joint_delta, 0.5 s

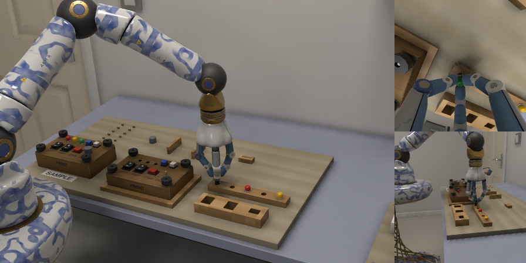R joints 7 49 -47 94 43 56 20, 449 -318 65, 1 0 -100, 0 -100 0, 9, tips 0 -13 146, 10 6 146, -10 6 147. Torso joints 534. Base. Camera -598 -894 766, 77 46 -44, 48 -87 -7

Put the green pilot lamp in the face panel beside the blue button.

R482472483504478522516491t500510495i487493492m513492492 B500500500
